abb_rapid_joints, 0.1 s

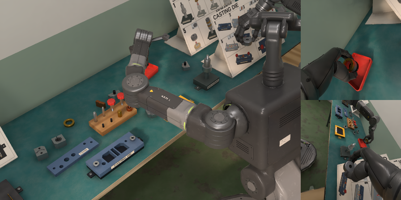R joints 102 72 -62 111 119 -84 -24, 410 -265 194, 0 0 -100, 36 93 0, 34, tips 16 21 124, 23 69 126, 7 70 125, -10 43 56, -22 42 51. L joints 101 21 -84 64 -107 62 -154, 700 82 69, -1 0 -100, -94 34 1, 38, tips 16 -19 124, 24 -73 125, 6 -72 125, -10 -42 56, -22 -41 51. Torso joints 180. Base. Camera -557 860 1108, 64 -41 -65, -57 -82 -5
T_ROB_R: MoveAbsJ [102.4,72.3,-62.3,111.0,118.6,-84.3,-23.9], vmax, fine, tool0;
T_ROB_R: g_MoveTo 33.5;
T_ROB_R: Set_thumb [16.1,21.0,124.4];
T_ROB_R: Set_index [23.2,69.0,125.6];
T_ROB_R: Set_middle [6.6,69.9,125.1];
T_ROB_R: Set_ring [-10.5,43.0,55.8];
T_ROB_R: Set_little [-22.1,42.0,50.7];
T_ROB_L: MoveAbsJ [100.5,21.0,-84.5,63.8,-107.1,62.0,-154.1], vmax, fine, tool0;
T_ROB_L: g_MoveTo 37.8;
T_ROB_L: Set_thumb [16.0,-19.4,124.3];
T_ROB_L: Set_index [24.1,-72.6,125.2];
T_ROB_L: Set_middle [6.4,-71.7,125.4];
T_ROB_L: Set_ring [-10.3,-41.9,56.0];
T_ROB_L: Set_little [-21.8,-41.4,50.7];
Set_torso [179.9];
Set_base [0.0,0.0,0.0];

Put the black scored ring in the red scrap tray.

T_ROB_R: MoveAbsJ [102.4,72.4,-62.2,111.1,118.7,-84.3,-23.9], vmax, fine, tool0;
T_ROB_R: g_MoveTo 18.6;
T_ROB_R: Set_thumb [17.8,50.0,115.5];
T_ROB_R: Set_index [21.8,53.3,121.3];
T_ROB_R: Set_middle [6.1,56.1,120.0];
T_ROB_R: Set_ring [-10.7,43.3,55.6];
T_ROB_R: Set_little [-21.7,41.9,50.7];
T_ROB_L: MoveAbsJ [99.9,20.8,-84.5,62.1,-107.1,60.9,-155.5], vmax, fine, tool0;
T_ROB_L: g_MoveTo 22.9;
T_ROB_L: Set_thumb [17.1,-36.5,121.0];
T_ROB_L: Set_index [22.8,-63.2,123.4];
T_ROB_L: Set_middle [6.3,-63.5,123.0];
T_ROB_L: Set_ring [-10.5,-42.1,55.7];
T_ROB_L: Set_little [-21.4,-41.4,50.6];
Set_base [-0.1,0.1,0.0];
